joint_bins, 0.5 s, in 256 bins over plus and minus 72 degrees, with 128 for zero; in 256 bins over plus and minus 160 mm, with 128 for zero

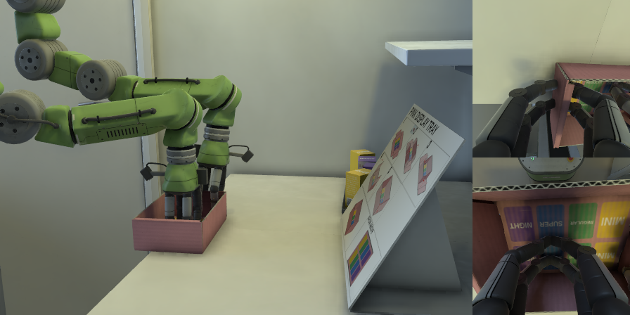R joints -23 6 38 52 141 117 74, 510 -12 16, 1 0 -100, 0 100 0, 0, tips 19 -5 145, 18 4 145, -18 3 145, -18 -6 145. L joints -4 1 60 28 47 -118 138, 521 131 33, -12 -13 -98, 8 -99 12, 3, tips 18 22 143, 18 4 141, -18 2 144, -18 21 143. Torso joints 752. Base. Camera 868 -1044 405, -22 95 -21, 97 22 -2

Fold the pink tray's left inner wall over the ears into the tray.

128 125 134 131 123 136 124 57 128 85 144 128 184 155 128 185 156 128 74 154 128 127 129 128 128 127 128 0 128 130 129 128 128 128 128 128 128 128 129 129 128 128 128 128
